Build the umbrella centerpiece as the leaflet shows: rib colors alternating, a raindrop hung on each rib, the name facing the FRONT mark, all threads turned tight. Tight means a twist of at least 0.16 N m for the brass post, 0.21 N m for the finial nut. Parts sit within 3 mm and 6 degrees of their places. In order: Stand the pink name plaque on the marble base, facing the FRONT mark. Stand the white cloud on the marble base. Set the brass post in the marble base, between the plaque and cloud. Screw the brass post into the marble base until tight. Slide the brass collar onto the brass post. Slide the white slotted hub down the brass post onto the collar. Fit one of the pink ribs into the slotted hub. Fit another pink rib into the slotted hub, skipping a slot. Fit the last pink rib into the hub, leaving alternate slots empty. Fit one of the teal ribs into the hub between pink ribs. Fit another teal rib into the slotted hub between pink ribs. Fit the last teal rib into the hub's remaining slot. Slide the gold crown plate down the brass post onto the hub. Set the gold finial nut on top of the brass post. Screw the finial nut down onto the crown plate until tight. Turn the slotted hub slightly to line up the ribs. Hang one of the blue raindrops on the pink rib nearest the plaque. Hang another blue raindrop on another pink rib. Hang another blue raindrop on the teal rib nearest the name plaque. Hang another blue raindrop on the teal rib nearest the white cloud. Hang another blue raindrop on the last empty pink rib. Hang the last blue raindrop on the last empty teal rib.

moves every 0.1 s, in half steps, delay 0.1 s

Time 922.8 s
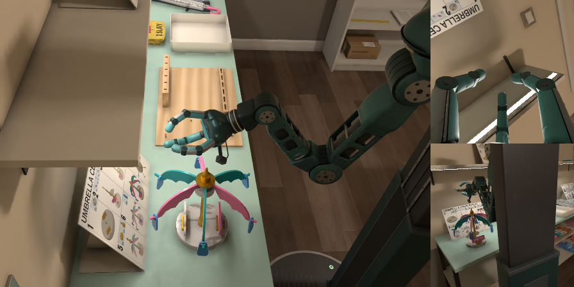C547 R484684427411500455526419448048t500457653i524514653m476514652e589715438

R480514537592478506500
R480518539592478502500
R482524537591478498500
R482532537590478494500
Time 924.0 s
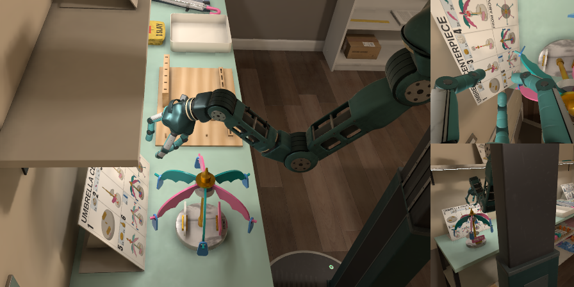C547 R474720450460591493578530444048t500457653i524514653m476514652e569705440

R492614507515488445500
R495582504505494455500
R499550502500498466500
R501522502499500484500
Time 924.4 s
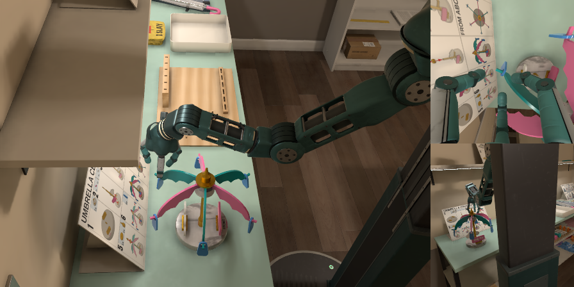C547 R473740452495600501588505453048t500457653i524514653m476514652e558696439

hold
hold
hold
hold
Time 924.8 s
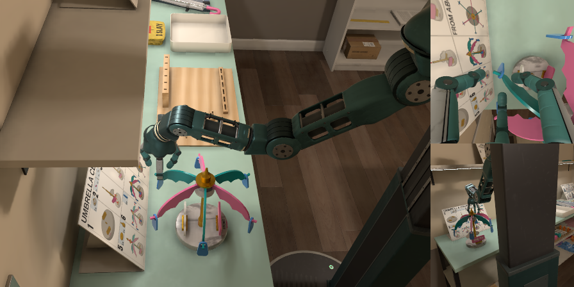C547 R473742452500600500588500453048t500457653i524514653m476514652e554693439

hold
R501508498
R505516494498500499500
R505522494
